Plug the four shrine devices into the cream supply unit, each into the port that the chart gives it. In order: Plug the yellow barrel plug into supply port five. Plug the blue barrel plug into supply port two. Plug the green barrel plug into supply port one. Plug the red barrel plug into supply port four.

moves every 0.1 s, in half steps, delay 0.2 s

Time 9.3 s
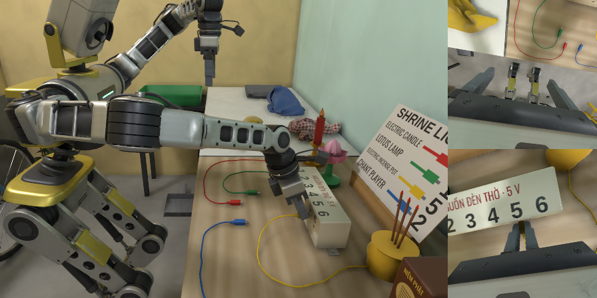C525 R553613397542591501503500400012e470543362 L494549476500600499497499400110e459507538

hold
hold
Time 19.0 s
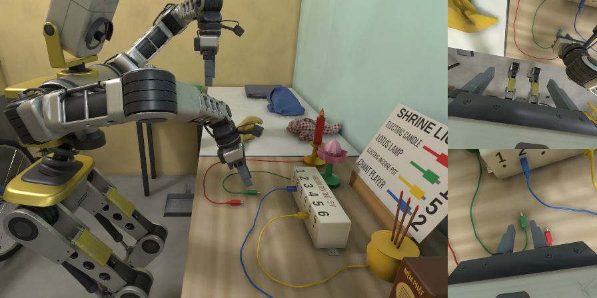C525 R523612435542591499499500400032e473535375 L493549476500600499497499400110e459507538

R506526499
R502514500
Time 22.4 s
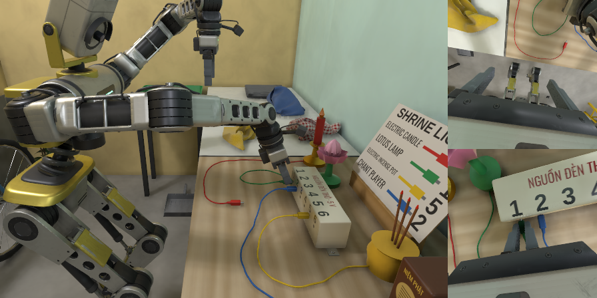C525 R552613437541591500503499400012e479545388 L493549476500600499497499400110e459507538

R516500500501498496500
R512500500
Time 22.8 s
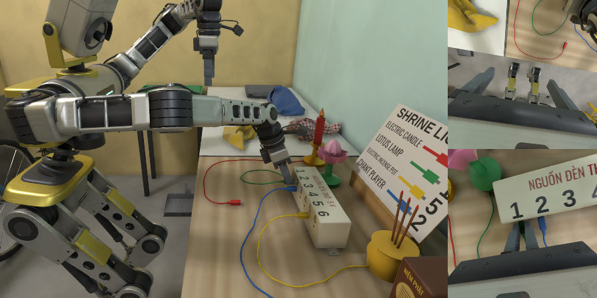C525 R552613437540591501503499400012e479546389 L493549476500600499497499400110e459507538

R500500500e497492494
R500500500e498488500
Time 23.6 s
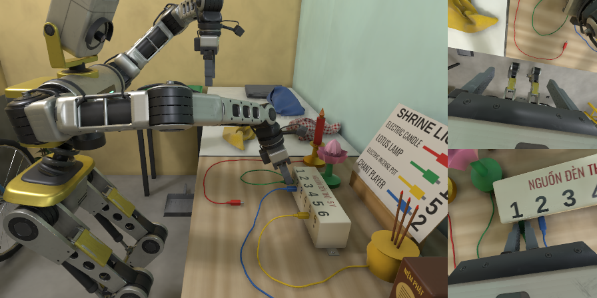C525 R552613437542591501503500400012e479544388 L493549476500600499497499400110e459507538

hold
R498496500
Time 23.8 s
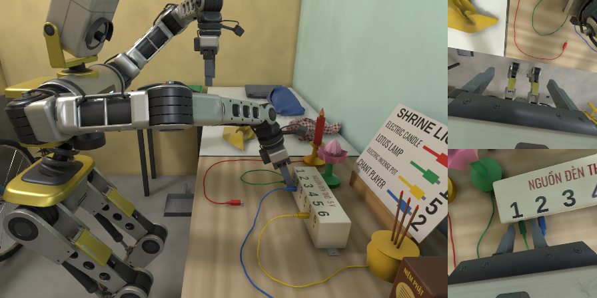C525 R552613437542591501503500400032e479544388 L493549476500600499497499400110e459507538

R492482499
R479470497
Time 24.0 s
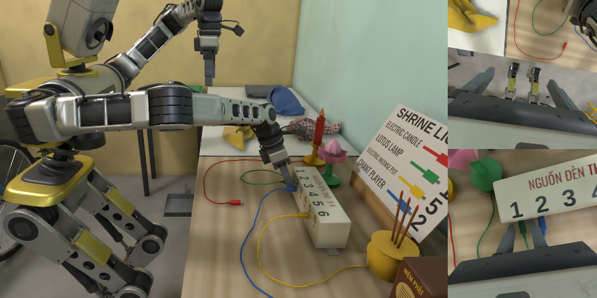C525 R552613437542591501503500400032e479544388 L493549476500600499497499400110e459507538

R460470490
R440480481
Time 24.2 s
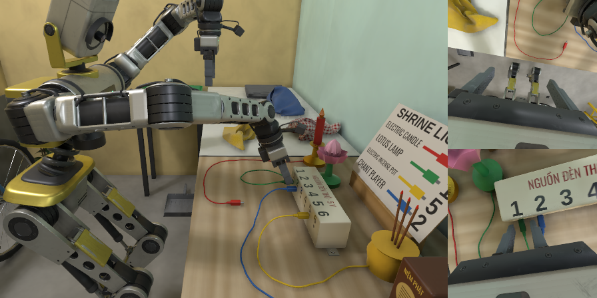C525 R551610437542591501503500400032e478543388 L493549476500600499497499400110e459507538

R423494469
R412508465
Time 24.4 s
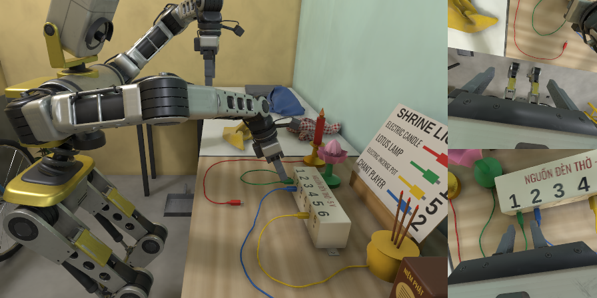C525 R545607436542591501503500400032e477540384 L493549476500600499497499400110e459507538

R407514463500502500500
R407514463
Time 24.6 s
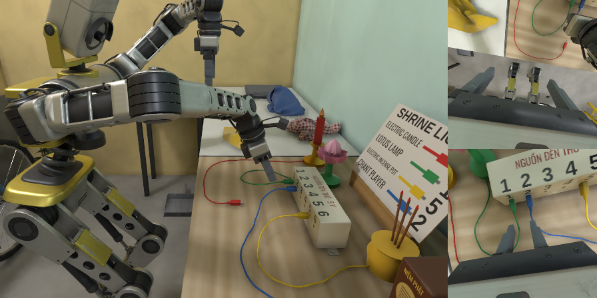C525 R536607432543590501503500400032e474536377 L493549476500600499497499400110e459507538

R412514465
R423512469e473488458
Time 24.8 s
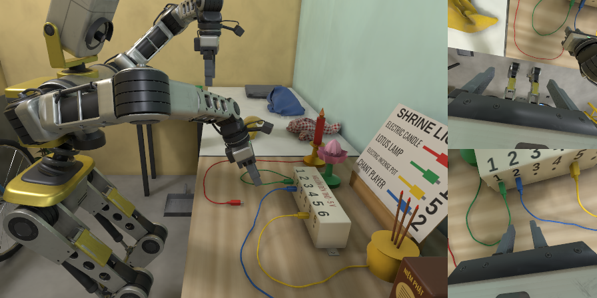C525 R526608428543590501502500400032e471534370 L493549476500600499497499400110e459507538

R442510476
R463506485
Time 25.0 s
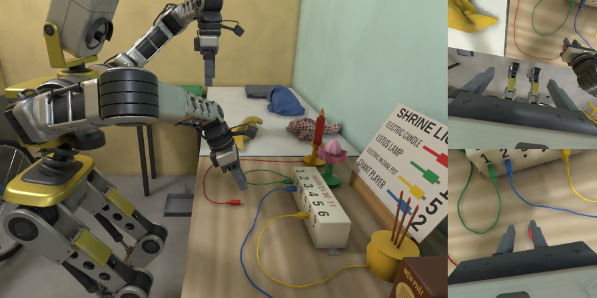C525 R519609425543590501502500400032e468533364 L493549476500600499497499400110e459507538

R483504493
hold
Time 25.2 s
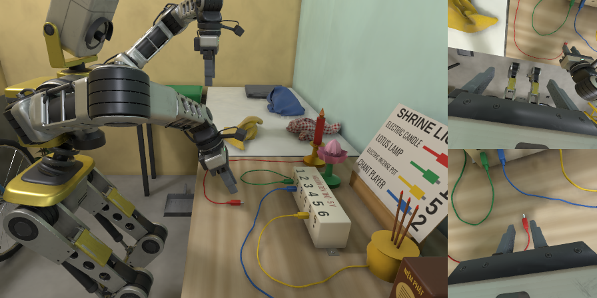C525 R511611422543590501502500400032e465532360 L493549476500600499497499400110e459507538

R500500500
hold
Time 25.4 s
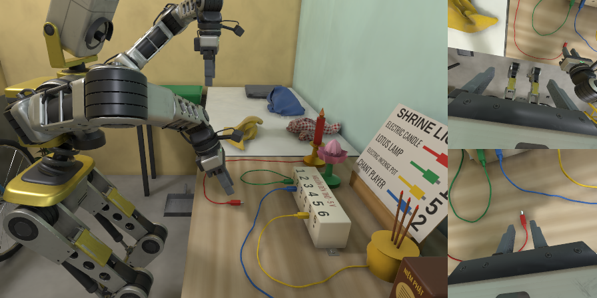C525 R509611422543590501502500400032e464532359 L493549476500600499497499400110e459507538

R502502500
R508512501
R512524500
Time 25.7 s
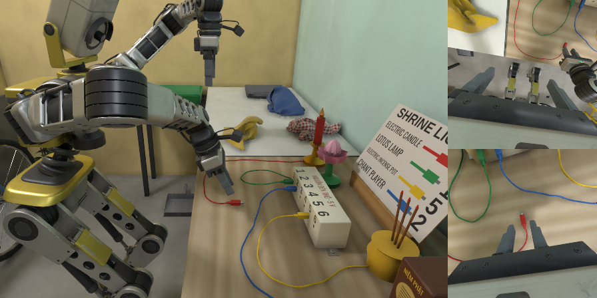C525 R510611422543590501502500400032e464532359 L493549476500600499497499400110e459507538

R514536500500500502500
R514538500
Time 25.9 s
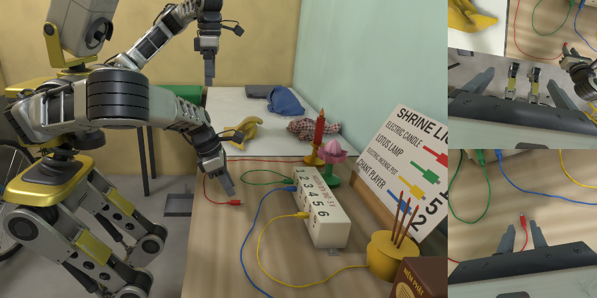C525 R511613422543590501502500400032e465532359 L493549476500600499497499400110e459507538

R508534501
R504526501
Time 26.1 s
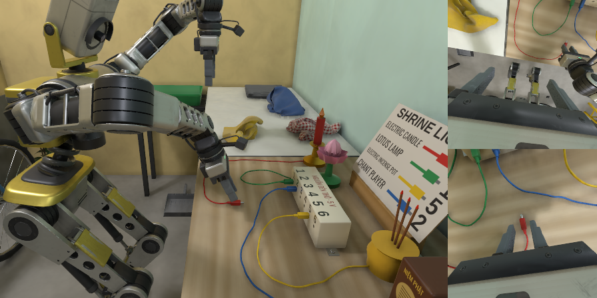C525 R512616422542591501502500400032e466535360 L493549476500600499497499400110e459507538

hold
hold
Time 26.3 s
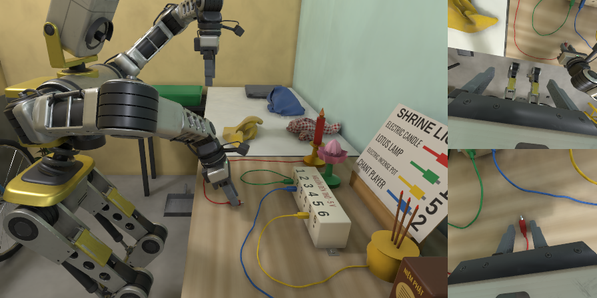C525 R513620422542591501502500400032e467537361 L493549476500600499497499400110e459507538

R500500500502500500468
hold
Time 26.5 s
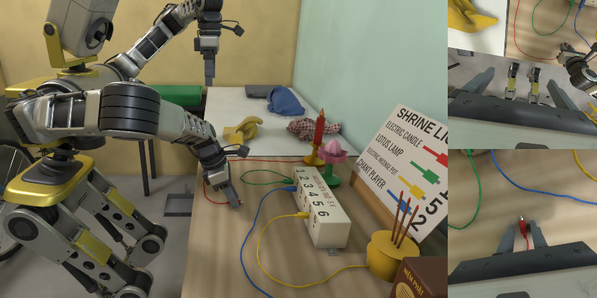C525 R513621422542591501502500400032e468538361 L493549476500600499497499400110e459507538

R500500500500500500500
hold
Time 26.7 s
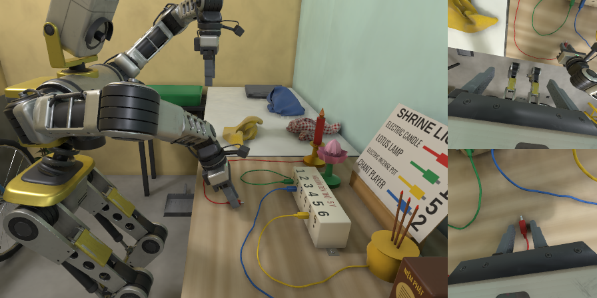C525 R513621422542591501502501400017e468538361 L493549476500600499497499400110e459507538

hold
hold
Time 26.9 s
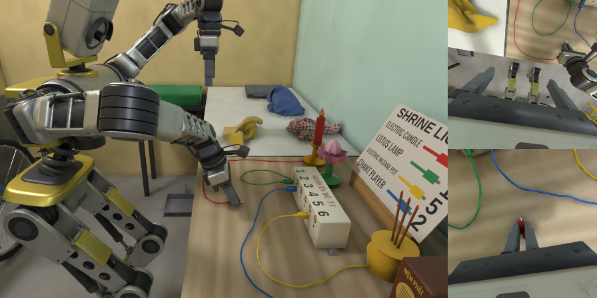C525 R513621422542591501502500400012e468538361 L493549476500600499497499400110e459507538

R504486497
R511470494
R525460490
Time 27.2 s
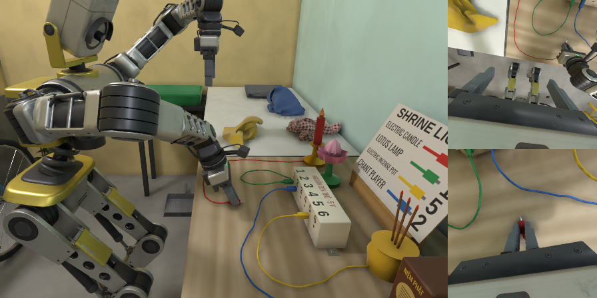C525 R513621422542591501502500400012e468538361 L493549476500600499497499400110e459507538

R540458484
R559474473
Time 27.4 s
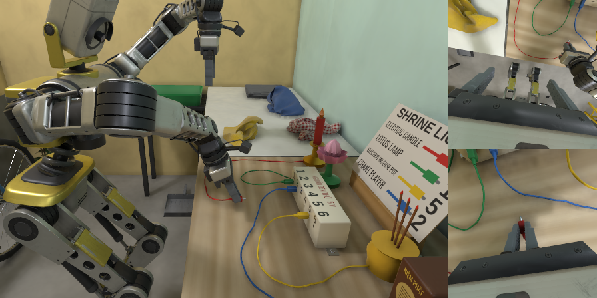C525 R515617421542591501502500400012e467537360 L493549476500600499497499400110e459507538

R578490466e503502504
R585500461
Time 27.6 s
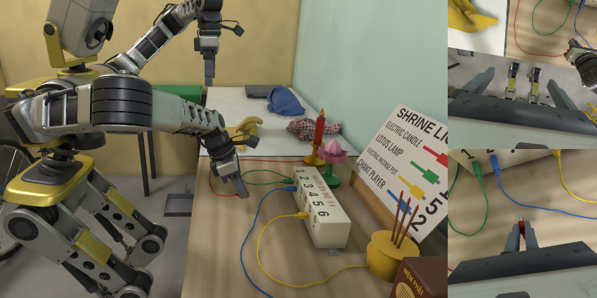C525 R520612419542591501502500400012e466535360 L493549476500600499497499400110e459507538

R585500463
R578502466
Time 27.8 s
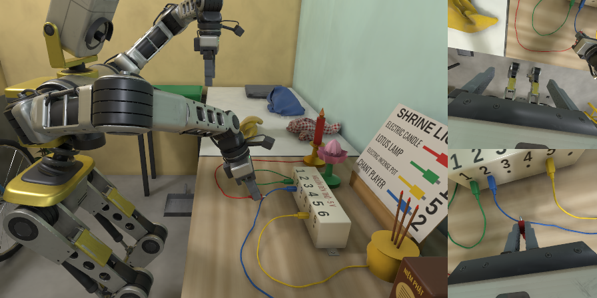C525 R530612415542591501502500400012e466535360 L493549476500600499497499400110e459507538

R566502470
R550502482
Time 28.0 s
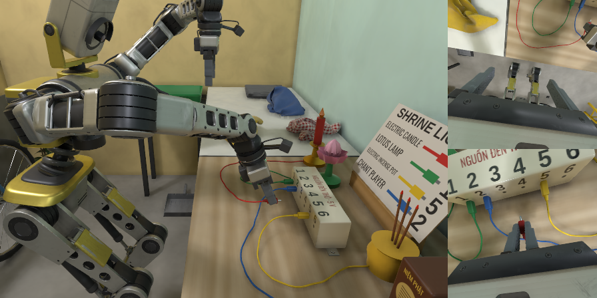C525 R537612411541591501502500400012e468537361 L493549476500600499497499400110e459507538

R536500495
R518500499
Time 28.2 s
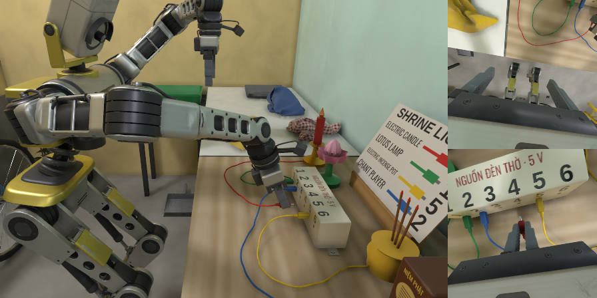C525 R546613407542591501502500400012e469540363 L493549476500600499497499400110e459507538

R506500499
hold
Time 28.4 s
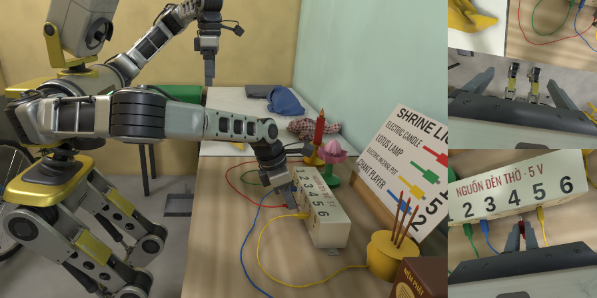C525 R548613407542591501502500400012e470541365 L493549476500600499497499400110e459507538

hold
hold
R502502502
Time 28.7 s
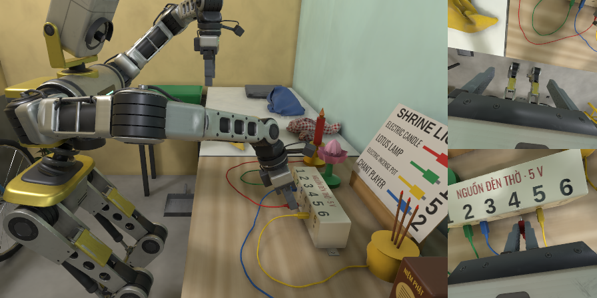C525 R549613407542591501502500400012e471541365 L493549476500600499497499400110e459507538

R506502501
R510502500
R510500500
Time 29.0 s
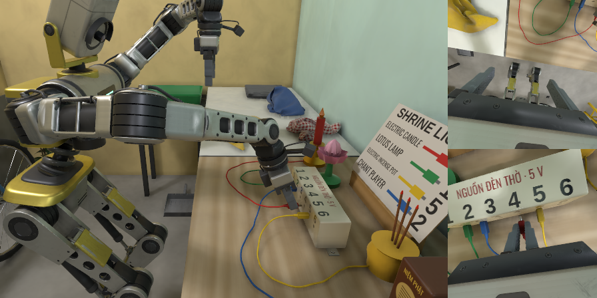C525 R549613407542591501502500400012e471542365 L493549476500600499497499400110e459507538

R510500500
R512500500
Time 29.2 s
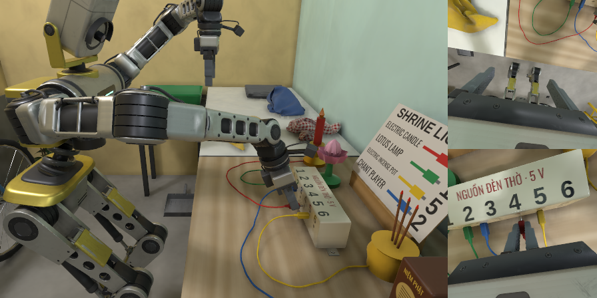C525 R550613407542591501502500400012e471542366 L493549476500600499497499400110e459507538

R514500500
R516500502
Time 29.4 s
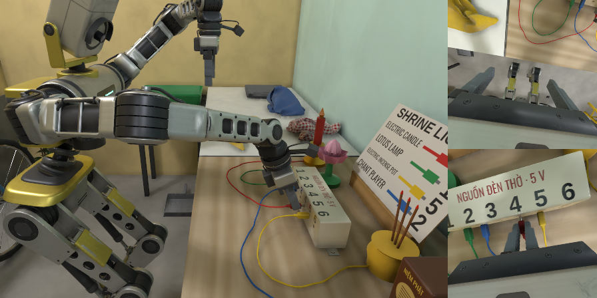C525 R551613407542591501502500400012e472542367 L493549476500600499497499400110e459507538

R518500501
R522500501
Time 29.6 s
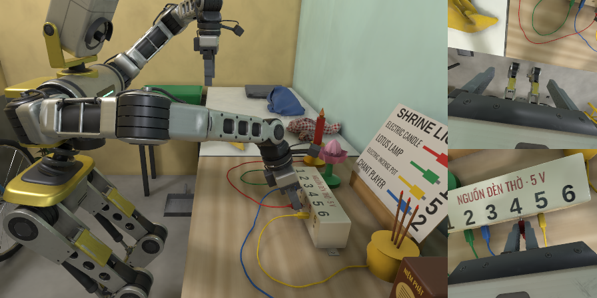C525 R552613407541591501502500400012e472543367 L493549476500600499497499400110e459507538

R520500501499498496500
hold
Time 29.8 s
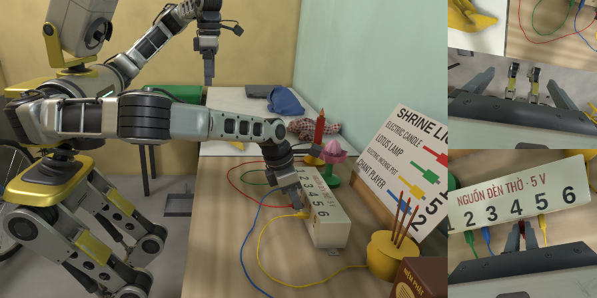C525 R552613407540591501502500400012e473543368 L493549475500600499497499400110e459507538

R512500500
R508500501
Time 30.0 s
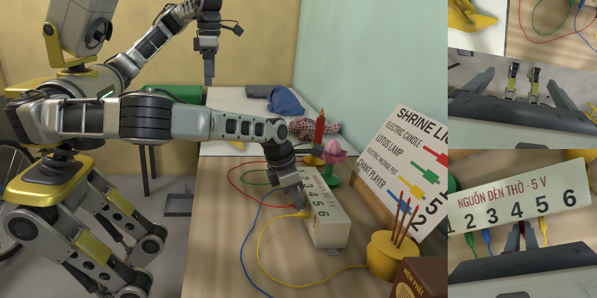C525 R553613407540592501502500400012e473544369 L493549476500600499497499400110e459507538

R502500500
R498500500
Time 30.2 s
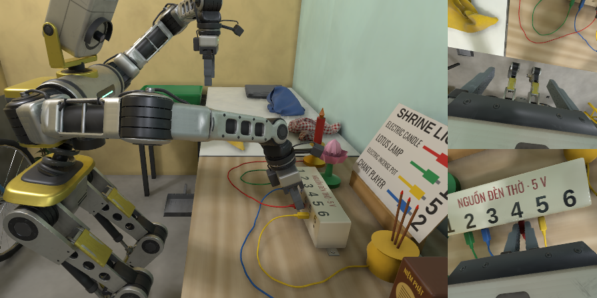C525 R553613407540592501503500400012e473544369 L493549476500600499497499400110e459507538

hold
R498500500
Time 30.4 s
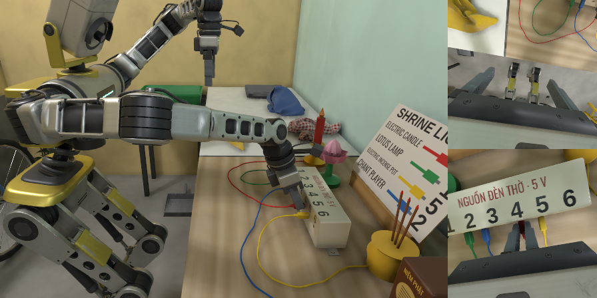C525 R553613407541591501503500400012e473543368 L493549476500600499497499400110e459507538

hold
hold
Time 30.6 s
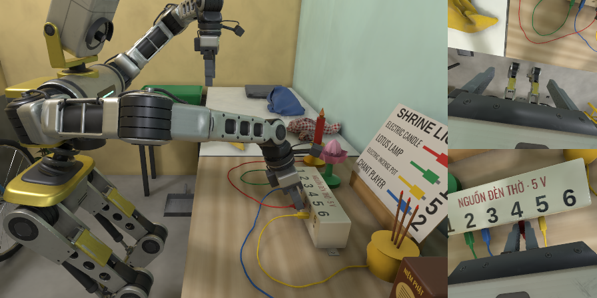C525 R553613407542591501503500400012e472543368 L494549476500600499497499400110e459507538

R498500500500500500520
hold
R498500500
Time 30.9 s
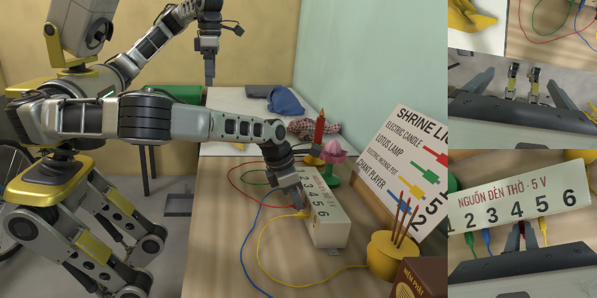C525 R553613407542591501503500400012e472543368 L493549476500600499497499400110e459507538

hold
R498496498
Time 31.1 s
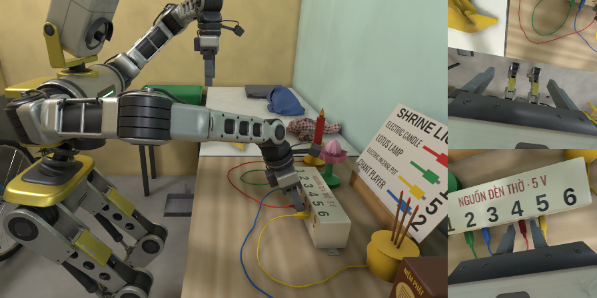C525 R553613407542591501503500400032e472543368 L493549476500600499497499400110e459507538

R492480499
R484462500500500500512
R470444501
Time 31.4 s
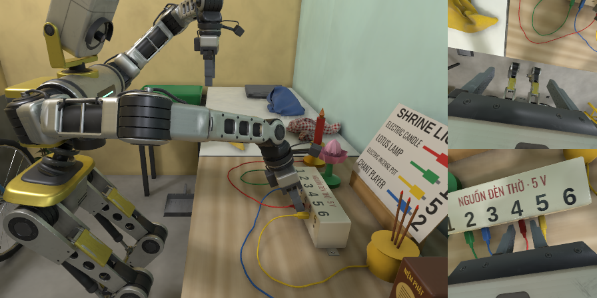C525 R552613407542591501503500400032e472543367 L493549476500600499497499400110e459507538

R457432498500500500538e471452470
R443424497e462444465
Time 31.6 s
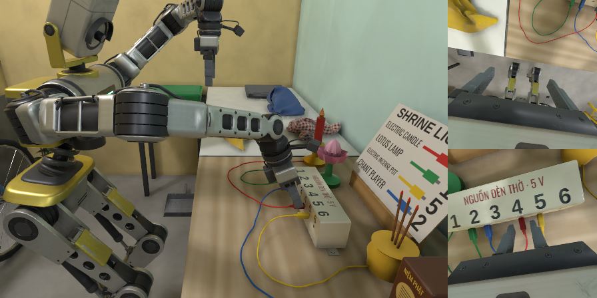C525 R551609407542591501503500400034e471540366 L493549476500600499497499400110e459507538

R433424496500500502527
R431426498
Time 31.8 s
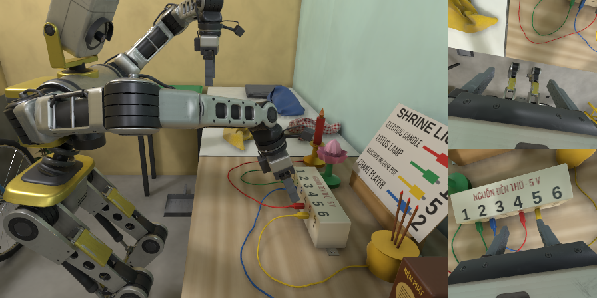C525 R546601407543590501503500400072e468535363 L493549476500600499497499400110e459507538

R437432499500500502511
R453450499
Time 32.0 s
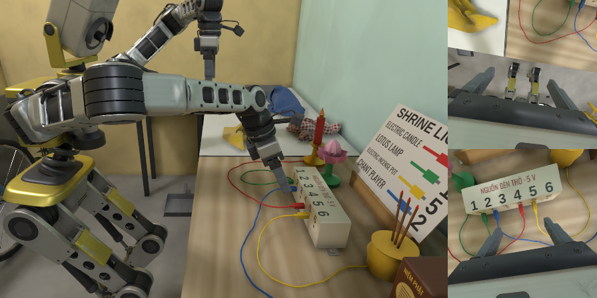C525 R541595407543590501503500400086e463529358 L493549476500600499497499400110e459507538

R469468499
hold
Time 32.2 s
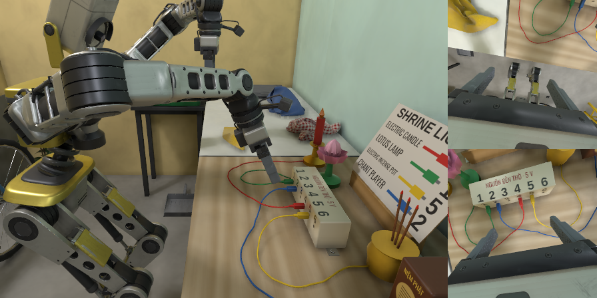C525 R532585407542591501503500400110e458526355 L493549476500600499497499400110e459507538

R498496500500500500500
hold
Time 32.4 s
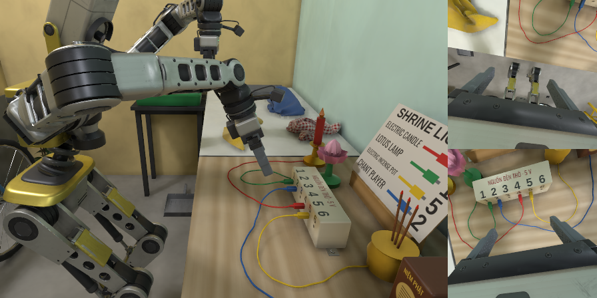C525 R528581406542591501503500400110e456524353 L493549476500600499497499400110e459507538

hold
hold
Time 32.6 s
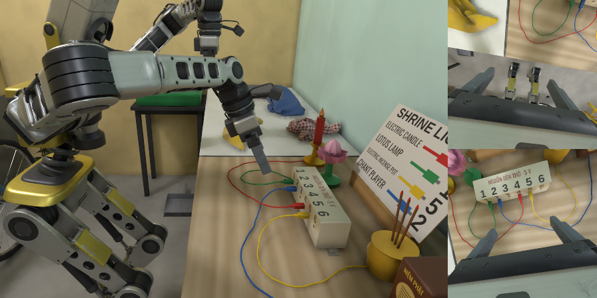C525 R528580406542591501503500400110e456524353 L493549476500600499497499400110e459507538

hold
hold
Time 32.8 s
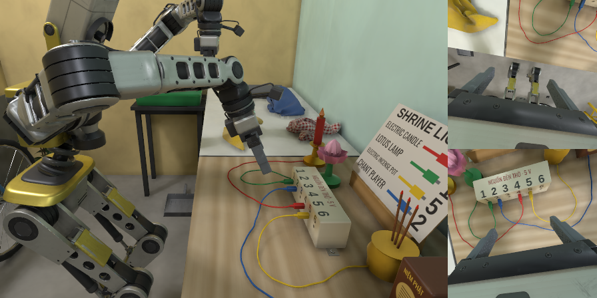C525 R528580406542591501503500400110e456524353 L493549476500600499497499400110e459507538

hold
hold
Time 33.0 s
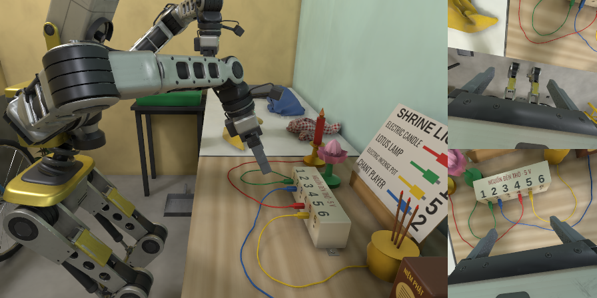C525 R528580406542591501503500400110e456524353 L493549476500600499497499400110e459507538

hold
hold
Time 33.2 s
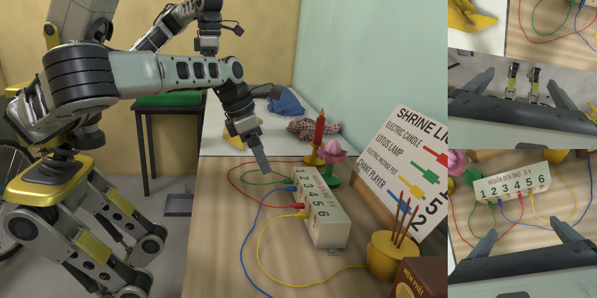C525 R528580406542591501503500400110e456524353 L493549476500600499497499400110e459507538

done
